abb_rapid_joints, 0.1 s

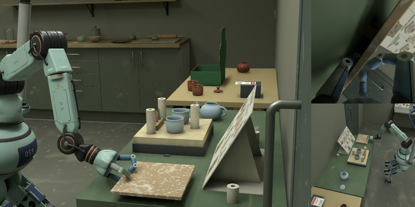R joints 33 51 103 -39 -53 17, 588 -274 788, 90 -2 -44, 44 0 90, 12, tips 0 -3 148, 16 9 108, -17 9 108. Torso joints 213. Base. Camera 977 -1531 1362, -24 94 -24, 97 24 -3
MoveAbsJ [32.7,50.5,103.3,-39.5,-52.5,16.9], vmax, fine, tool0;
g_MoveTo 11.5;
Set_thumb [0.0,-3.4,148.5];
Set_index [16.2,9.4,108.5];
Set_middle [-16.7,9.1,107.8];
Set_torso [213.5];
Set_base [0.0,0.0,0.0];

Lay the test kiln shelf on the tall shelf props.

MoveAbsJ [32.8,51.4,103.7,-38.1,-56.1,15.3], vmax, fine, tool0;
g_MoveTo 10.6;
Set_thumb [0.0,2.1,146.0];
Set_index [16.3,9.3,108.6];
Set_middle [-16.9,9.2,108.5];
Set_base [0.1,0.1,0.0];
